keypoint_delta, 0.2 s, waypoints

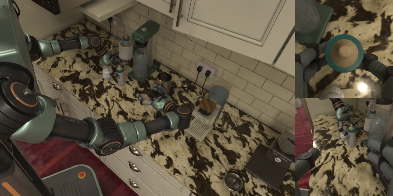R 42 788 726, -57 24 79, 81 0 59, 76, tips 0 -47 145, 12 46 147, -12 46 147. L -110 938 1004, 57 81 -14, -24 1 -97, 37, tips 0 28 145, 12 -26 146, -12 -27 146. Camera 1830, 4 75 66, 100 -5 0

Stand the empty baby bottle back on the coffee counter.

R500500500497500498504500503t500500500i500501500m500500500 L500500500499501496501501505t500503500i500497500m500497500
